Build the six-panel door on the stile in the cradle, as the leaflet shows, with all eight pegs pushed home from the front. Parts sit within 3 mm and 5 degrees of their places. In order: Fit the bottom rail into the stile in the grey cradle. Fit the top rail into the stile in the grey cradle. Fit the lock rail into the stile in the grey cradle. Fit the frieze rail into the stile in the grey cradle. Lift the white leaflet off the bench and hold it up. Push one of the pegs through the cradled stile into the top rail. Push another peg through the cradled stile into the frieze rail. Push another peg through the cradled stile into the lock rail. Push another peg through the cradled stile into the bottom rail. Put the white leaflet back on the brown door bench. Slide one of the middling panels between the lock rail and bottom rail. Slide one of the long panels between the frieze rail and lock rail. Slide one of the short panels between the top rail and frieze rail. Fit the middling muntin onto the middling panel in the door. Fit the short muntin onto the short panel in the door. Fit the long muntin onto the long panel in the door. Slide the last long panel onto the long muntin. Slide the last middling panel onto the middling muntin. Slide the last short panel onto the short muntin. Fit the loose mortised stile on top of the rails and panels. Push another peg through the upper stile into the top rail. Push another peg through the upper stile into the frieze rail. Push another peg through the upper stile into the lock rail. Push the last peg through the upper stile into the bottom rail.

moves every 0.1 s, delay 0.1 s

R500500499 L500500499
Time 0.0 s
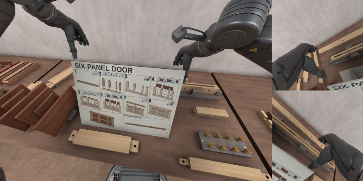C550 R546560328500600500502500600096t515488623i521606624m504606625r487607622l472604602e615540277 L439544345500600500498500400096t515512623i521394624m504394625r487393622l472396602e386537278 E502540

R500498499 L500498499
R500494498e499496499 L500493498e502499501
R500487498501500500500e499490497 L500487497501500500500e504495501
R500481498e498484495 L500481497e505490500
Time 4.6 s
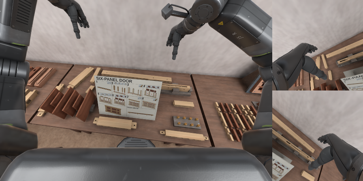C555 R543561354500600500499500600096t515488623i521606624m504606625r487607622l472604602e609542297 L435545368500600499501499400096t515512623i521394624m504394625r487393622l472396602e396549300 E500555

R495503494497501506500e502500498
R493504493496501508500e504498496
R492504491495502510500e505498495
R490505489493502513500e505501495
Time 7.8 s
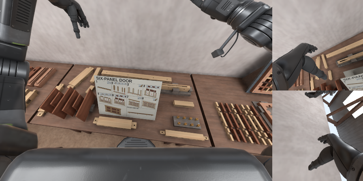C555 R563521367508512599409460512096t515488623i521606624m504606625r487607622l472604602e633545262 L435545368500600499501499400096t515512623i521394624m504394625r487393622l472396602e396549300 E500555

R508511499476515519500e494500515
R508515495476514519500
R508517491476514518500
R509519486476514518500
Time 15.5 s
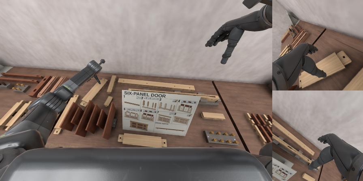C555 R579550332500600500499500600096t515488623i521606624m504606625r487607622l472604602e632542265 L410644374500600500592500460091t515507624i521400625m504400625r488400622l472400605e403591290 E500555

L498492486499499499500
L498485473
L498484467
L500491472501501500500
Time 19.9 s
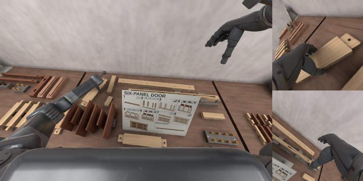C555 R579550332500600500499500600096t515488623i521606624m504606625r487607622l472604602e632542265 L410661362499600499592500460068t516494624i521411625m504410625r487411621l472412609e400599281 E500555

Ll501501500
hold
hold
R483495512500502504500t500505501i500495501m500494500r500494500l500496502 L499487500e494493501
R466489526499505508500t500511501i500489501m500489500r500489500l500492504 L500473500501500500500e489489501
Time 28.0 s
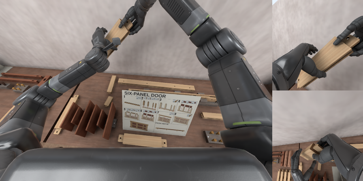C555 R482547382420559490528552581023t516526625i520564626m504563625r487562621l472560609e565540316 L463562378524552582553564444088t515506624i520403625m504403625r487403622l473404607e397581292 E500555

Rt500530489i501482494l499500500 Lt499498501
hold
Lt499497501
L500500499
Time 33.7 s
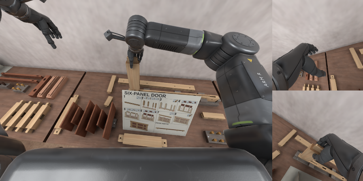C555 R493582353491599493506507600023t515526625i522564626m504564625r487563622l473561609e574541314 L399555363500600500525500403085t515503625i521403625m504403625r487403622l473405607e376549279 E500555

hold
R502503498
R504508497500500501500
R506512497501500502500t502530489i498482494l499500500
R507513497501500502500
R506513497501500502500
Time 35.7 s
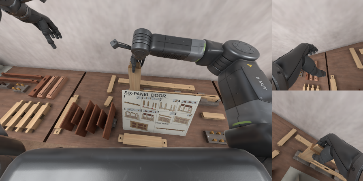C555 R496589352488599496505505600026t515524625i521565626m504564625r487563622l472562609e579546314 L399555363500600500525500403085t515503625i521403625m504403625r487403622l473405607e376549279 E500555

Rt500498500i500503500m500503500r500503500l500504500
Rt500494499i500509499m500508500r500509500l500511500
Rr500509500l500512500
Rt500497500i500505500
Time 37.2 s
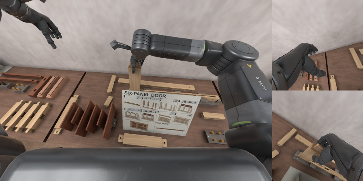C555 R496590352488599495505505600040t515519624i521574625m504574625r487575622l472577609e578547314 L399555363500600500525500403085t515503625i521403625m504403625r487403622l473405607e376549279 E500555

R501476500 L487531473498512501500
R500465499e498479499 L483537465498516501500t500496500i500505500m500505500r500505500e475508451
R500462498e497478499 L483533465498518500500t500496500i500504500m500504500r500504500
R501469498e497482499 L485530467498519500500m500501500
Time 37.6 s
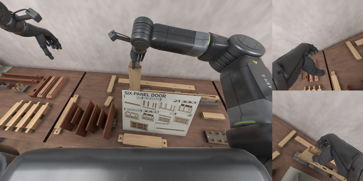C555 R496580352488599496505505600040t515519624i521574625m504574625r487575622l472577609e578543314 L394567353498600498508498400075t515498625i521409625m504409625r487408622l473408608e370552267 E500555

R501483499e499490499 L487527470498519500500t500488500i500507500m500503500r500501500
R501492500 L487525472498519500500t500499500i500501500m500501500
L488524473498519500500i500498500
L488523475498519499500
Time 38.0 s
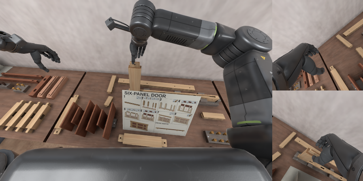C555 R496573352488599495505505600040t515519624i521574625m504574625r487575622l472577609e577537313 L388578341498600496481495402065t515492625i521413625m504411625r487410622l473408608e364551249 E500555

L489522476498519499500
L489522477498519499500
L490522478499519500500
L490522479499519499500
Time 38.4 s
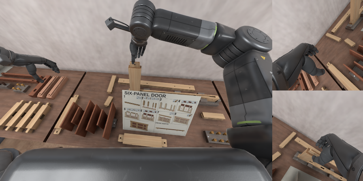C555 R496573352488599495505505600040t515519624i521574625m504574625r487575622l472577609e577537313 L383587331497600494455493411069t515495625i521411625m504411625r487410622l473408608e363548239 E500555

L491522480499519499500
L491522481499519499500
L491523482499520499500
L491522483500519499500
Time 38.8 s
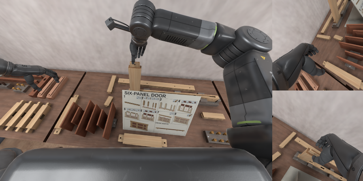C555 R496573352488599495505505600040t515519624i521574625m504574625r487575622l472577609e577537313 L379596323497600494433493426069t515495625i521411625m504411625r487410622l473408608e363546234 E500555

L492524484500519499500
L493524485500519499500
L494525485500520499500
L494525486500519499500
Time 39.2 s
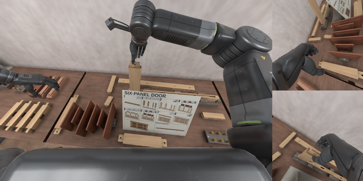C555 R496573352488599495505505600040t515519624i521574625m504574625r487575622l472577609e577537313 L376604317497600494417495444069t515495625i521411625m504411625r487410622l473408608e363546234 E500555

L494526487501519499500
L494528488501519498500
L494529490501519499500
L495531491501519499500
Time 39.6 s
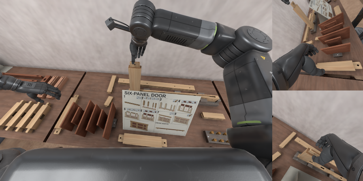C555 R496573352488599495505505600040t515519624i521574625m504574625r487575622l472577609e577537313 L373617312499600496404498471069t515495625i521411625m504411625r487410622l473408608e363549237 E500555

L496533492502519499500
L497538492502519499500
L497542494502518499500
L499545497501513500500
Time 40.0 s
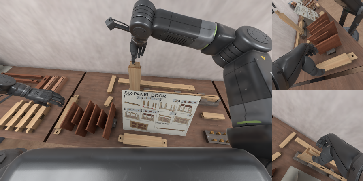C555 R496573352488599495505505600040t515519624i521574625m504574625r487575622l472577609e577537313 L371631308500600499400500498069t515495625i521411625m504411625r487410622l473408608e363555243 E500555

L500541499501506500500
L501527499
hold
R502500499
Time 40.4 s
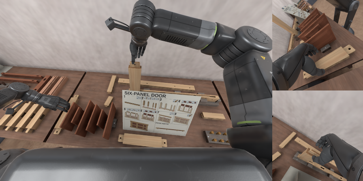C555 R496573352488599495505505600040t515519624i521574625m504574625r487575622l472577609e578537313 L370645308500600500400500506069t515495625i521411625m504411625r487410622l473408608e365563248 E500555

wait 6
L501500500
hold
hold
L501510503499501500500
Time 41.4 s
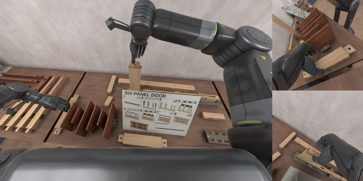C555 R496573352488599495505505600040t515519624i521574625m504574625r487575622l472577609e578537313 L370645308500600500400500506069t515495625i521411625m504411625r487410622l473408608e365563248 E500555

L501520505e506511513
L502529504e507514515
L501531502
L501529499
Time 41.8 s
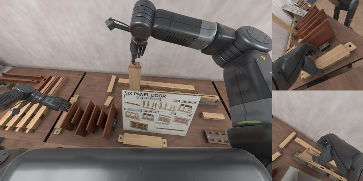C555 R496573352488599495505505600040t515519624i521574625m504574625r487575622l472577609e578537313 L370652310500600499400500507069t515495625i521411625m504411625r487410622l473408608e367567253 E500555

L501521499
L501512499
L501505500
hold
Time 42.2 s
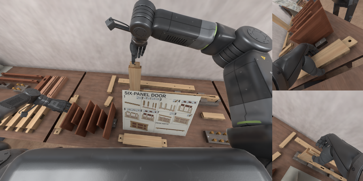C555 R496573352488599495505505600040t515519624i521574625m504574625r487575622l472577609e578537313 L370661310500600499400500507069t515495625i521411625m504411625r487410622l473408608e369572256 E500555

hold
Lt500498500i500503500m500503500r500503500l500504501
Lt500496500i500505500m500505500r500505500l500506501
Li500505500m500505500r500505500l500506500
Lt500496500i500505500m500505500r500505500l500504500
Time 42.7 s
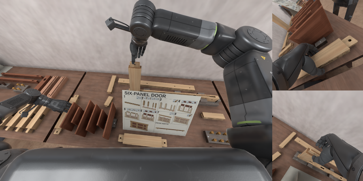C555 R496573352488599495505505600040t515519624i521574625m504574625r487575622l472577609e578537313 L370661310500600499400500507065t515494625i521413625m504414625r487413622l473413609e370572256 E500555

Lt500497500i500505500m500505500r500505500l500504500
Lt500497500i500505500m500505500r500505500l500505500
Lt500496500i500505500m500505500r500505500
Lt500496500i500505500m500499500r500505500l500504500
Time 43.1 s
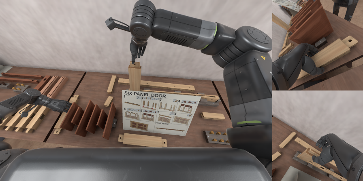C555 R496573352488599495505505600040t515519624i521574625m504574625r487575622l472577609e578537313 L370661310500600499400500507055t515490625i521419625m504420625r487419622l473419609e369572256 E500555

Lt500496500i500505500m500498500r500505500l500505500
Lt500495500i500502500m500502500r500502500
Lt501484498i500507499m500507499r500502500
Lt502473495i500512498m500509498r500503499
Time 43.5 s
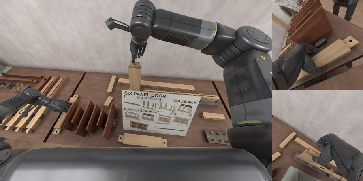C555 R496573352488599495505505600040t515519624i521574625m504574625r487575622l472577609e578537313 L370661310500600499400500507051t515488625i521423625m504421625r487423622l473425609e370572256 E500555

Lt502471493i499514497m500507498r500504499
Lt501470493i499517497m500510498l500502500
hold
Lt500472494i500518497
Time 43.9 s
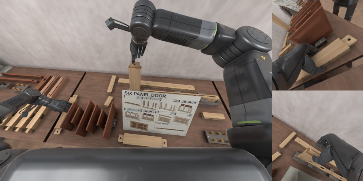C555 R496573352488599495505505600040t515519624i521574625m504574625r487575622l472577609e578537313 L370661310500600499400500507047t516484624i521423625m504423625r487423622l473425609e370572256 E500555

Ll500502500
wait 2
R518485499496503504500t500496500i500504500m500504500r500504500l500504500 L501487499
R535469499491507508500 L501472500
R546460499489509512500 L502456500501501500500t499471493
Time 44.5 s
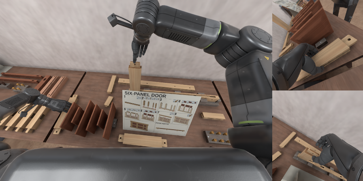C555 R500569352484598492508509599044t515518624i521576625m504576625r487577622l472579609e580537312 L371658309500600499400500507047t516485624i521423626m504423625r487423621l473426609e370571255 E500555

R545462499488509513500 L504448500502502499500
R541466500488509513500 L507445500503504498500
R539468500488509514500 L513444502505505498500
R538472499488508514500e525498485 L521448504506507497500
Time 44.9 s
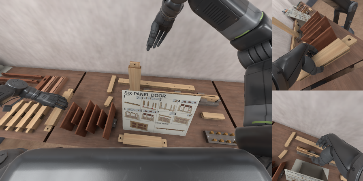C555 R516553352465591479517528594048t515516624i521578625m504578625r487579622l472581609e593535307 L372637310502600503401501511047t516485624i521423626m504423626r487423621l473426609e365561248 E500555

R538475499488507515500e525499484 L528450505507508497500
R537478499489507515500 L534454505509508497500
R535481498489506515500 L539458505510508497500
R531485496489505515500 L543464506510509498500t498471493r501504499l501502500
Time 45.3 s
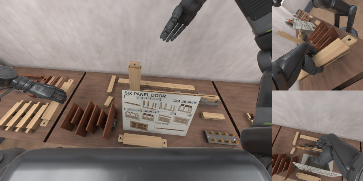C555 R530543351444578470519547586048t515516624i521578625m504578625r487579622l472581609e603535301 L384617313506599514403503522047t516485624i521423626m504423626r487423621l473426609e363554242 E500555

R527490494489505516500 L546467506511510499500
R518498492488505516500 L549470506512509499500
R506505488489504515500 L551473505512509500500
R490513486493502510500 L552476504513509501500
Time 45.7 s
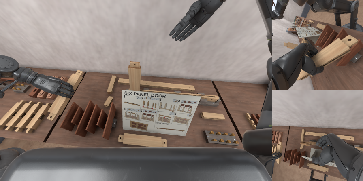C555 R538538349429560464513562577048t515516624i521578625m504578625r487579622l472581609e610539296 L400605316509596526406500534047t515485624i521423626m504423626r487423621l473427609e363551240 E500555

R480517486 L553478504513509502500
R483513491 L554479504513509503500
R493505496 L554481503512509503500e503506523
L555482503512509504500
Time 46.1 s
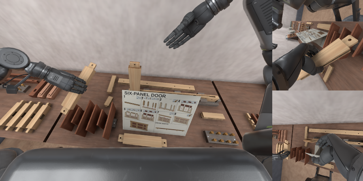C555 R533543344423551462509568573048t515516624i521578625m504578625r487579622l472581609e613545294 L425594319510589544412488546047t514485624i521423626m504423626r488423621l473427609e363553244 E500555

L556483502512509505500
L556484501512509506500
L556483501512509506500
L555483501511508506500t501472493m501511497l499501500
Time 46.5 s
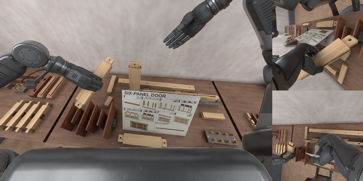C555 R532543344423552462509568573048t515516624i521578625m504578625r487579622l472581609e612544294 L447587320509582557420472553047t514485624i521423626m504423626r488423621l473427609e367556259 E500555

L556483501511508506500
L555483501510507506500e537494557
L555482501509507506500
L554480501508507506500
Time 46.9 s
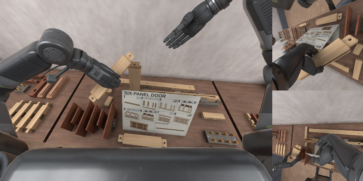C555 R532543344423552462509568573048t515516624i521578625m504578625r487579622l472581609e612544294 L467581321509575566428459556047t515485624i521423626m504423626r488423621l473428609e379557282 E500555

L553479501506506505500
L552476502505504503500
L548475502503502502500
L530484500
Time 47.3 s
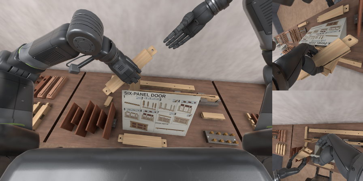C555 R532543344423552462509568573048t515516624i521578625m504578625r487579622l472581609e612545294 L492570323509569572436448557047t515485624i521423626m504423626r488423621l473428609e400550303 E500555

L511494499
hold
R498500499
L499500499
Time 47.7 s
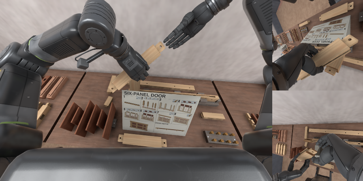C555 R532543344423552462509568573048t515516624i521578625m504578625r487579622l472581609e612545294 L497567324508568572437448557047t515485624i521423626m504423626r488423621l473428609e409546307 E500555

hold
hold
hold
hold
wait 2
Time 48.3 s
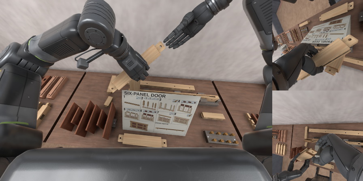C555 R532543344423551462509568573048t515516624i521578625m504578625r487579622l472581609e612545294 L497567324509568572437448557047t515485624i521423626m504423626r488423621l473428609e408546307 E500555

R498501499 L498501499
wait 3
R500500499
Lt501472494m500511497r500504500l501501500
R496503500500498501500
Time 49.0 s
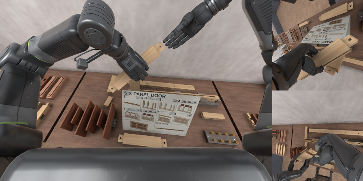C555 R532543344423551462509568573048t515516624i521578625m504578625r487579622l472581609e612545294 L497568324509568572437448557047t515485624i521423626m504423626r488423621l473428609e408547307 E500555

R489508501499495503500
R481514498499495503500
R474518491
R471518485500499501500
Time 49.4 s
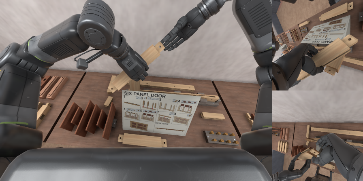C555 R527547343424549457503568573048t515516624i521578625m504578625r487579622l472581609e610547296 L497568324509568572437448557047t515485624i521423626m504423626r487423622l473428609e408547307 E500555

R475516485
R482512488
R489507493
R495503497
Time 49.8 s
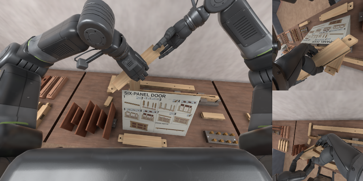C555 R518552339424548457502569573048t515516624i521578625m504578625r487579622l472581609e609550297 L497568324509568572437448557047t515485624i521423626m504423626r487423622l473428609e408547307 E500555

hold
hold
Rt500504500i500497500m500497500r500497500l500498500
Rt500506500i500495500m500495500r500495500l500495500
Ri500495500r500495500
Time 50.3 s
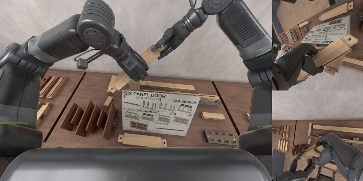C555 R517553338424548457502569573046t515516624i521578625m504577625r487578622l472580609e609550298 L497568324509568572437448557047t515485624i521423626m504423626r487423622l473428609e408547307 E500555

Rt500504500i500495500m500495500r500495500l500495500 Lr500505499l499500500
Rt500503500i500495500m500495500r500495500l500495500
Rt500503500i500495500m500495500r500495500l500495500
Rt500503500i500495500m500495500r500495500l500495500
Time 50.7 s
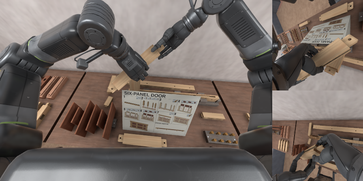C555 R517553338424548457502569573034t515522624i521571625m504571625r487572622l472573609e609550298 L497568324509568572437448557047t515485624i521423626m504423626r487423622l473428609e408547307 E500555

Rt500503500i500495500m500495500r500495500l500495500
Rt500504500i500495500m500495500r500495500l500495500
R499501498t500504500i500500499m500501500r500494500l500495500
Rt500505499i500497499m500499499r500499500l500495500
